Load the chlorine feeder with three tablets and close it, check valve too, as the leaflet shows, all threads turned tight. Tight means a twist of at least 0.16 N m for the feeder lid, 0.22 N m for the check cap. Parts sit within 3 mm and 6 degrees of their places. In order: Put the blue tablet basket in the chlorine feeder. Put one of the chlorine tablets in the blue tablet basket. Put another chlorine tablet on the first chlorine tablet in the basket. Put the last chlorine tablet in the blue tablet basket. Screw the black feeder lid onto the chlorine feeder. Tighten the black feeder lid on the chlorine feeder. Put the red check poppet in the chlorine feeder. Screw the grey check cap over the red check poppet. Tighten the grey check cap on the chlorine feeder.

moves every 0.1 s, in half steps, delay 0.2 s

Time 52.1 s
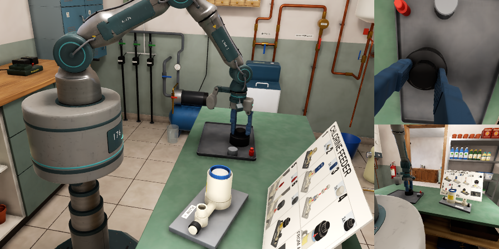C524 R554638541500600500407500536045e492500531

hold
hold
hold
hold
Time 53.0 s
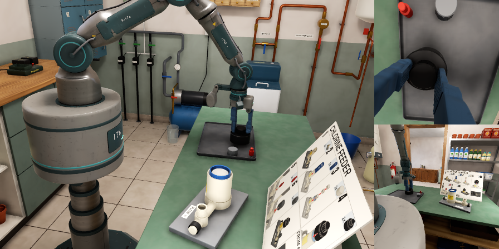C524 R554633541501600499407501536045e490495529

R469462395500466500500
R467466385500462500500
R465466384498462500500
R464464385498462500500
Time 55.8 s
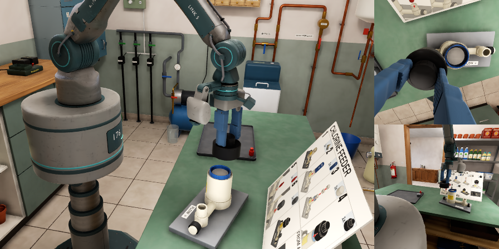C524 R529603449500600499425500434045e465475483

R480500450
R477502436
R477506436
R480510450
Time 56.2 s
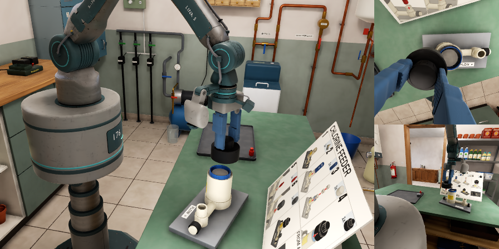C524 R526604441501600500425501434045e464476478

R489516474
R495520493
R499518501
R497516503
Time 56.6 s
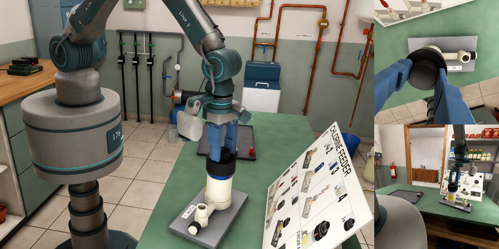C524 R523608432500600501425501434045e464479473

R497514503
R499510501
R499504501
hold
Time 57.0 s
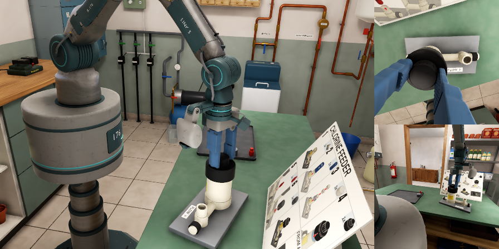C524 R523612432500600500425500434045e466481472

hold
R495500506500532500500
R492500512500566500500
R491500518500592500500
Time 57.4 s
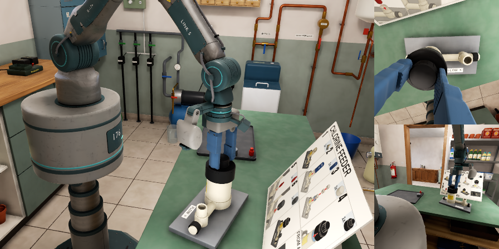C524 R522612432500600500420500441045e466481472

R493500521502606501500
R498500525503614499500
R504500524502616498500
R509500523504616498500
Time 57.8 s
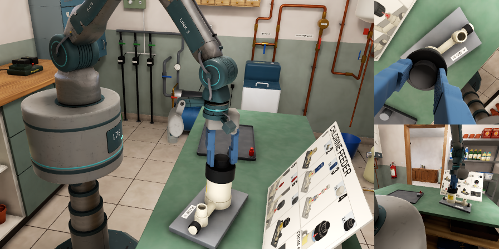C524 R521612436500600499401500512045e465479475

R512500521503614497500
R515500517503614498500
R518500513503614497500
R521500509502616497500
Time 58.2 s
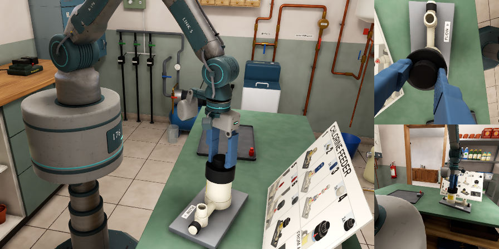C524 R524612440499600499445500583045e467479477

R522500504501616496500
R520498499503614496500
R520498495502614496500
R518498491501616498500
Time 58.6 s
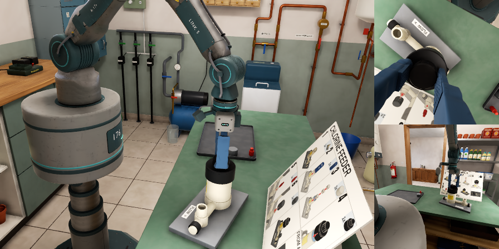C524 R528612441499600499528501596045e469481477

R516498487501616497500
R511498482502614496500
R507498480501614496500
R503498479499614497500
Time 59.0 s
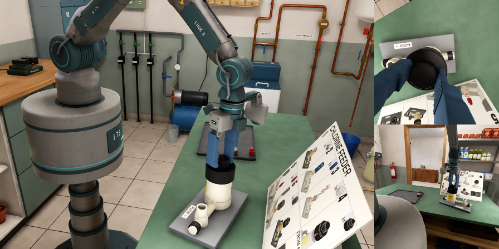C524 R532612438499600500591501541045e471484476

R498498479500614498500
R492498480500614498500
R488498482500614498500
R484498485497614499500
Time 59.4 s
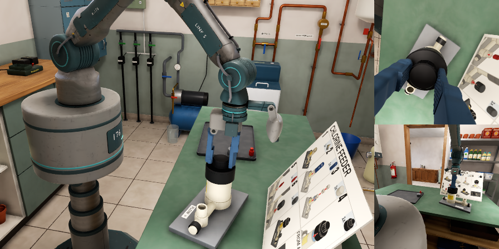C524 R532612433500600501590501457045e471485473

R481498489497614500500
R480500493498614499500
R477500497500610500500
R479500501499596502500
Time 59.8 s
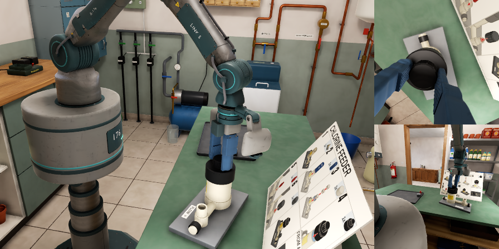C524 R528613430501600501525500403045e469484471

R484498503500578502500
R490498503500544502500
R497498503500514502500
hold
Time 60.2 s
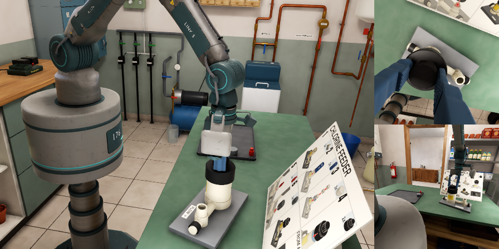C524 R525613430501600500469500405045e467483471

R499498503
R499500503500500500512
hold
hold
hold
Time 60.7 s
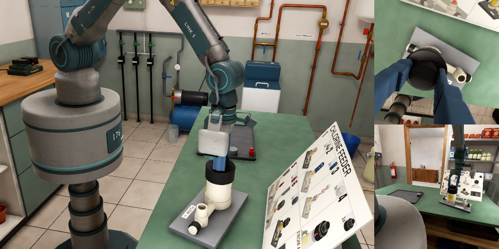C524 R525613430500600500469500405045e467483471

R499496503
R497494499500492500500
R498494494500482500500
R505494494499458498500
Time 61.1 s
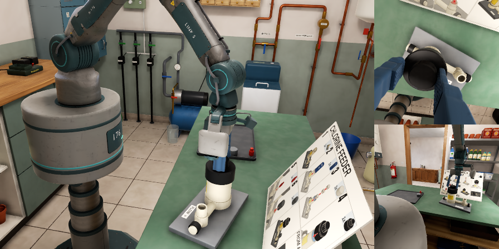C524 R525613430500600500469500405057e467483471

R512496499500434498500
R519496503498410500500
R522498508498392500500
R522498514498384500500
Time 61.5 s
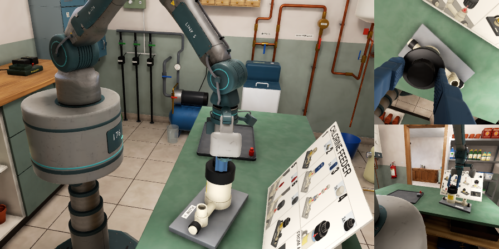C524 R527612429500600500507500400057e468485471

R520498519500384500500
R517496522500384500500
R512496525499384499500
R504496528499384498500
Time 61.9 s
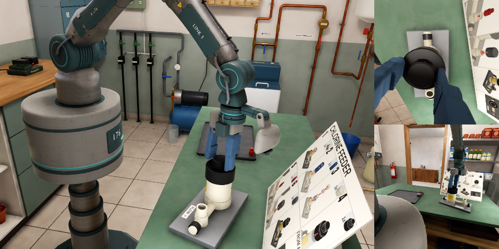C524 R532613432500600500581500441057e471486473

R499496530500384500500
R494498527500386500500
R488498527500386500500
R483498523500384500500
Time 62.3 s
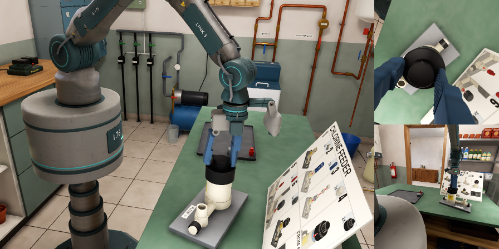C524 R533612437500600500597500524057e471484475

R480496520498384499500
R476496515499384499500
R473498510498384501500
R472498504499384503500
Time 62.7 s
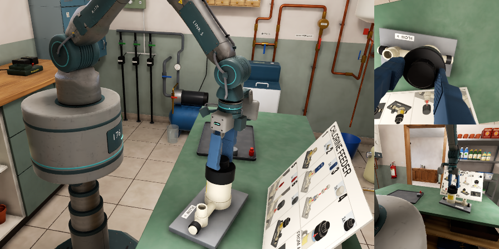C524 R530612441501600500544500590057e469481477

R474498499498384502500
R475498493500384500500
R477498488500388500500
R480496486499402502500
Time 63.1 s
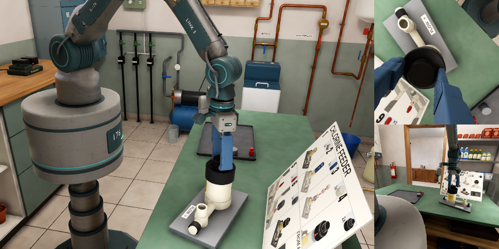C524 R524613442500600500459501591057e466479477

R490496488499420501500
R498498491498450501500
R500500496498476501500
R499498498500490500500
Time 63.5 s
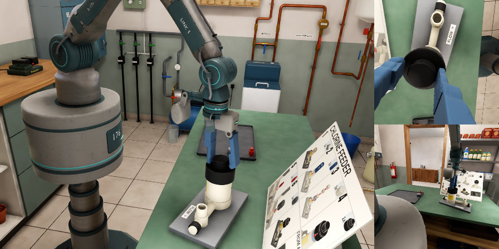C524 R522612438500600500411500545057e466479475

R498498501499498498482
hold
hold
hold
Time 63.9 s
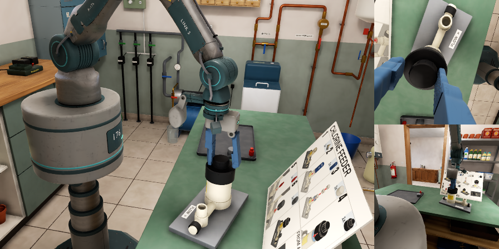C524 R522613438500600500408500539056e466479475

hold
hold
R499498503500504500494
R500498506500530500500
R505498511500560500500
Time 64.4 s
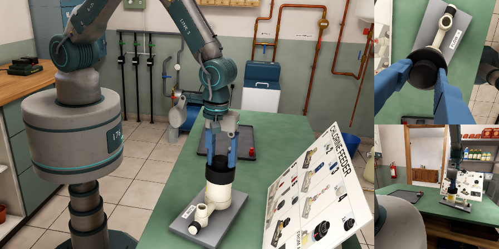C524 R522613438500600500408500539045e466479475

R509498513500584500500
R515498514502600499500
R517498511501606499500
R519498507503608499500
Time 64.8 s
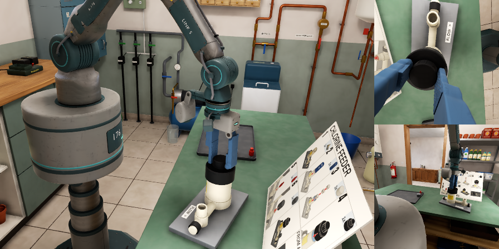C524 R523613440500600499438501578044e467480477

R520498504503608497500
R520498499503608496500
R520498495502608496500
R516498492501608498500
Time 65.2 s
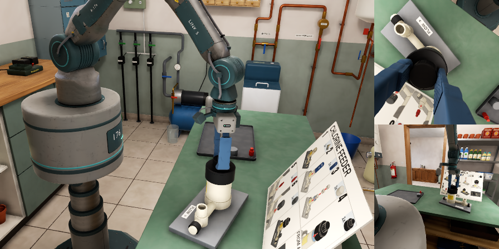C524 R528613441499600499515501599044e469482477

R514498487501608497500
R511498484502608496500
R507498482501608496500
R503498481499608497500
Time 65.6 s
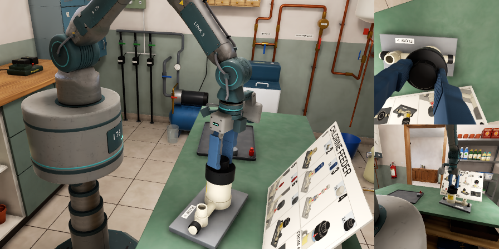C524 R531613439499600500582501557044e471484475

R498498480499608497500
R494498479500608498500
R490498481500608498500
R486498483499608498500
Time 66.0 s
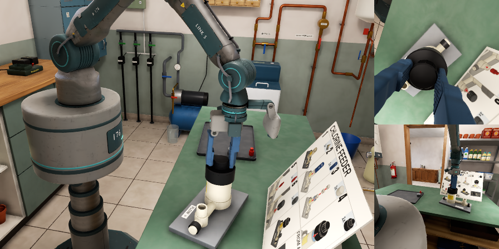C524 R532613434499600500598501479044e471486473

R483498487499608498500
R481498490499608499500
R478498493499608502500
R477498498499606502500
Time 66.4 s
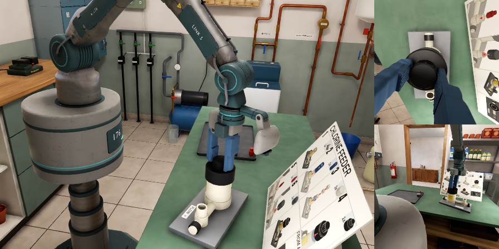C524 R530613431501600501551500414044e469485471

R479498501500592502500
R484498504500572502500
R490498503500542502500
hold
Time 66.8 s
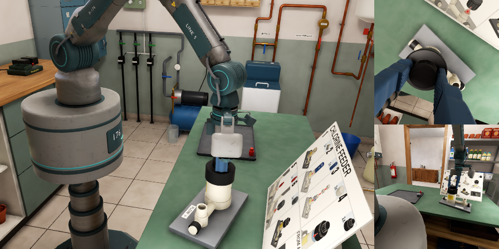C524 R526613430501600500480500402044e467483471

hold
hold
R499498503500500500512
hold
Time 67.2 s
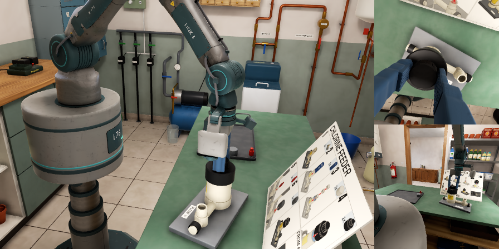C524 R525613430500600500468500405044e467483471

hold
hold
R498496501500496500500
R499496496500488500500
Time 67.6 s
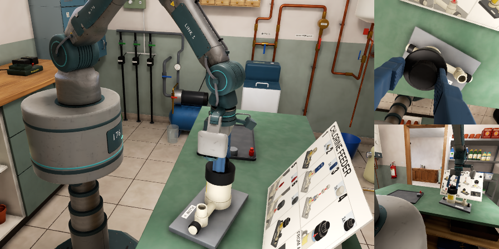C524 R525614430500600500468500405057e468484471

R502494493500470500500
R509496495500446500500
R515498501498422500500
R521498506498402500500
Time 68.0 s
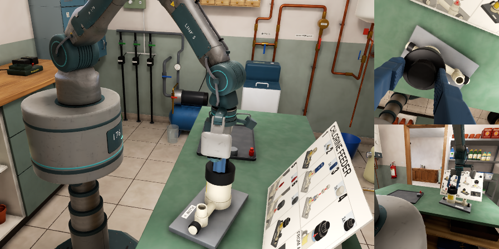C524 R526613429500600500484500401057e468484470

R523496512500390498500
R520496516501386498500
R517496518498386499500
R513496522498386499500
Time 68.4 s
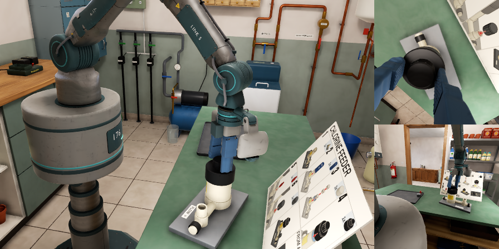C524 R530613430500600500556500417057e470486471

R508498527499386498500
R502498528500386500500
R498496527498386500500
R492496526498386500500
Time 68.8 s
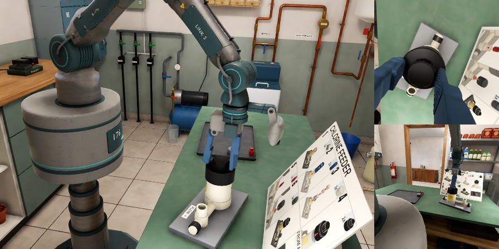C524 R533613435500600500599500489057e472486474

R486498526500386500500
R483498523500386500500
R478498519500386500500
R475496514500386500500
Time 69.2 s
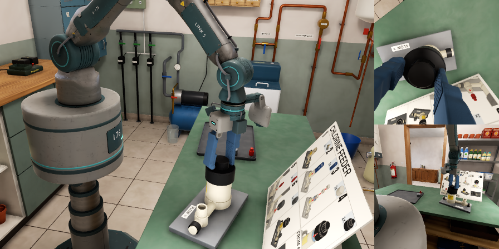C524 R532613440500600500573500568057e470483477

R472498508498386501500
R472498504498386501500
R474496498498386502500
R475496492500386502500
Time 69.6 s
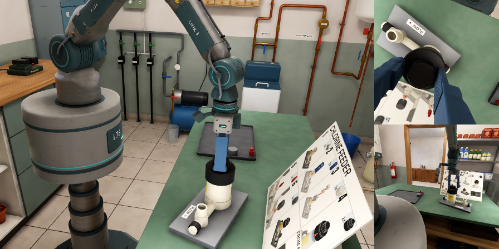C524 R526613442501600500496500600057e468480477

R479498488499396502500
R486498486499412502500
R493498490499436501500
R498500494500464500500
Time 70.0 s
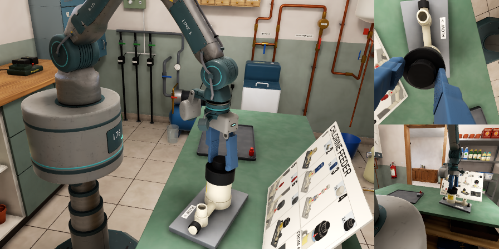C524 R522613440500600500425500566057e466479476

R501500497500484500500
hold
R498498501497500499483
hold
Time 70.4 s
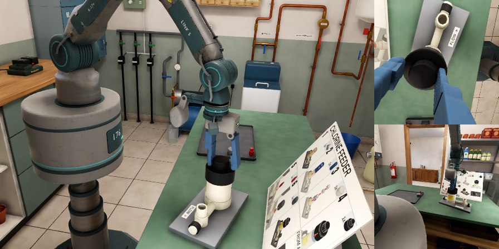C524 R522614438500600501411499545057e466480475

hold
hold
R499496503
hold
